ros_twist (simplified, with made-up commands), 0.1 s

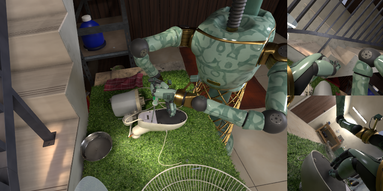R 286 -111 101, 36 35 -86, 37 79 48, 7, tips 12 30 103, 18 50 105, 4 50 105. L 320 -180 296, -46 -89 0, -89 45 -7, 0, tips 30 -57 88, 16 -32 54, 5 -32 51. Camera 730 144 740, -52 -48 -71, -60 79 -10

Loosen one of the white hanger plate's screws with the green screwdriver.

right_twist: {linear: {x: 0.000, y: 0.000, z: 0.000}, angular: {x: 0.00, y: 0.00, z: 0.00}}
right_gripper: {position: 0.029}
right_thumb: {thumb_x: 0.000, thumb_y: 0.000, thumb_z: 0.000}
right_index: {index_x: 0.000, index_y: 0.000, index_z: 0.000}
right_middle: {middle_x: 0.000, middle_y: 0.000, middle_z: 0.000}
left_twist: {linear: {x: 0.096, y: -0.028, z: 0.010}, angular: {x: -0.23, y: 0.26, z: 1.70}}
left_gripper: {position: 0.000}
left_thumb: {thumb_x: 0.000, thumb_y: 0.000, thumb_z: 0.000}
left_index: {index_x: 0.000, index_y: 0.000, index_z: 0.000}
left_middle: {middle_x: 0.000, middle_y: 0.000, middle_z: 0.000}
